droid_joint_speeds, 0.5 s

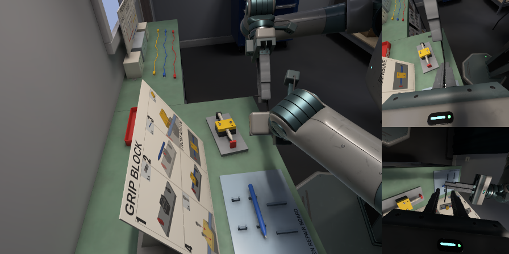R joints 76 12 -58 113 89 -77 89, 463 171 201, -10 70 -71, -10 70 70, 35. L joints 100 80 -96 130 -60 55 -39, 446 238 143, 10 -69 -71, -99 -14 0, 3. Torso joints 604. Base. Camera 498 778 597, 22 -74 -64, -97 -21 -9

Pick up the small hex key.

[-0.05, -0.06, -0.06, -0.03, -0.09, 0.04, 0.00, 0.72, 0.00, -0.01, 0.00, 0.00, 0.00, 0.00, 0.01, 1.00, 0.000, 0.000, 0.000, 0.000]
